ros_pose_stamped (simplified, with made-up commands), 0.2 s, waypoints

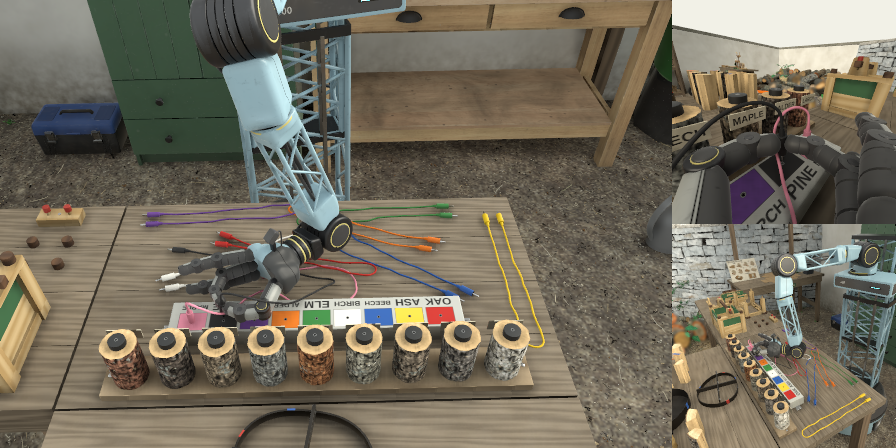R 688 -316 887, 47 -88 -7, -88 -47 1, 4, tips 0 -16 157, 30 101 174, 0 11 161, -30 101 174. Camera 1418 -291 1751, -70 19 -69, 28 96 -1
pose: {position: {x: 0.6880, y: -0.3163, z: 0.8867}, orientation: {x: 0.628, y: -0.374, z: 0.585, w: 0.352}}
gripper: {position: 0.0035}
thumb: {thumb_x: 0.0000, thumb_y: -0.0163, thumb_z: 0.1570}
index: {index_x: 0.0303, index_y: 0.1006, index_z: 0.1743}
middle: {middle_x: 0.0000, middle_y: 0.0106, middle_z: 0.1606}
ring: {ring_x: -0.0303, ring_y: 0.1012, ring_z: 0.1744}

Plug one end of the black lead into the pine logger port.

pose: {position: {x: 0.6887, y: -0.3170, z: 0.8824}, orientation: {x: 0.627, y: -0.374, z: 0.586, w: 0.353}}
gripper: {position: 0.0000}
thumb: {thumb_x: 0.0000, thumb_y: 0.0028, thumb_z: 0.1445}
index: {index_x: 0.0303, index_y: 0.1005, index_z: 0.1744}
middle: {middle_x: 0.0000, middle_y: -0.0198, middle_z: 0.1367}
ring: {ring_x: -0.0303, ring_y: 0.1074, ring_z: 0.1697}
